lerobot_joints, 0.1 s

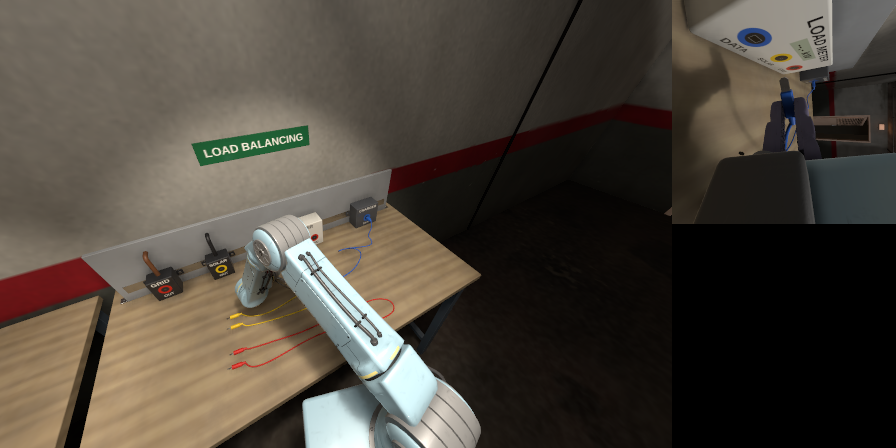R joints -31 62 10 95 100 -91 -82, 638 236 87, 82 -52 -26, 15 -23 96, 11. Torso joints 548. Base. Camera 23 166 746, 75 -17 -64, -22 -98 0
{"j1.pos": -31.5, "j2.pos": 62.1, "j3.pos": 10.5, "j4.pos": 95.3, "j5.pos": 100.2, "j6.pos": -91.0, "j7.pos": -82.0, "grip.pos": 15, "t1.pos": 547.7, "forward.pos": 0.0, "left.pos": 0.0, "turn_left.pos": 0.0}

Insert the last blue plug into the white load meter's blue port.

{"j1.pos": -35.5, "j2.pos": 69.1, "j3.pos": 5.2, "j4.pos": 81.9, "j5.pos": 112.7, "j6.pos": -101.0, "j7.pos": -86.8, "grip.pos": 0, "t1.pos": 547.8, "forward.pos": -0.1, "left.pos": 0.1, "turn_left.pos": 0.0}
